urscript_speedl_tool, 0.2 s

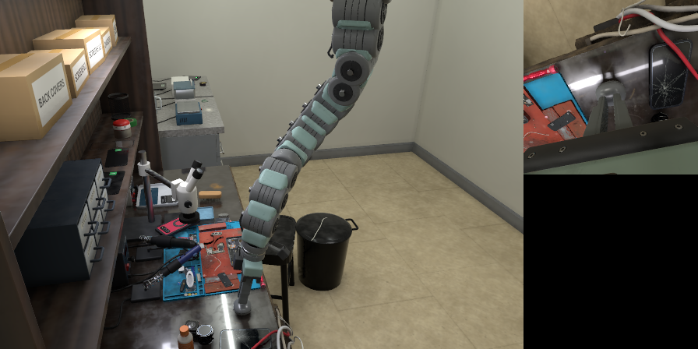R -54 807 869, -20 98 -2, 11 0 -99, 12. Base. Camera 856, 0 44 90, 100 0 0

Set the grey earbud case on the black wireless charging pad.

speedl(in_tool([0.002, 0.000, -0.002, 0.00, -0.14, 0.00]), a=5)
rq_move(144)
set_base([0.000, 0.000, 0.00])
